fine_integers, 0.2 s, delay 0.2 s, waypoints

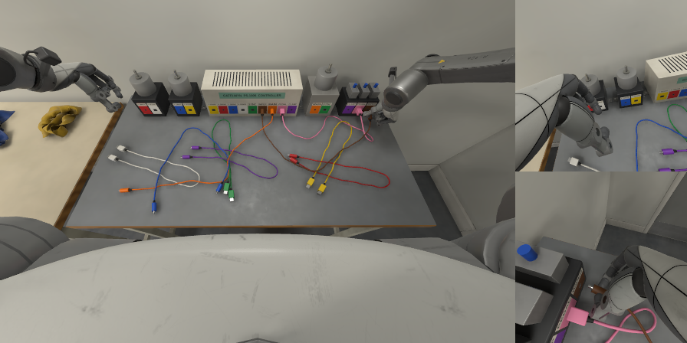R 666 -476 849, 42 29 -86, -4 -94 -34, 2, tips 18 38 122, 19 64 123, 7 49 67, -11 47 60. L 529 396 1047, 9 -33 -94, -96 -26 0, 13, tips 16 -30 122, 18 -72 123, 7 -47 80, -11 -43 71. Base. Head 0 62. Camera 119 0 1390, 47 0 -88, 0 -100 0
66589,-47555,84936,-27424,1669,-5913,238,1760,3793,12207,1888,6427,12338,711,4875,6749,-1068,4684,6021,52906,39592,104744,23049,-17618,4067,1348,1625,-2984,12237,1768,-7185,12313,711,-4718,7993,-1089,-4345,7086,0,0,0,-10,10810

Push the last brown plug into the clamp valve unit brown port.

66593,-47552,84933,-27437,1701,-5919,0,1875,4347,12041,1990,5853,12066,713,4744,6857,-1066,4615,6054,52892,39562,104761,23214,-17477,4113,1384,1650,-2956,12177,1750,-7267,12304,709,-4726,8010,-1087,-4344,7095,1,-19,-7,-133,10745
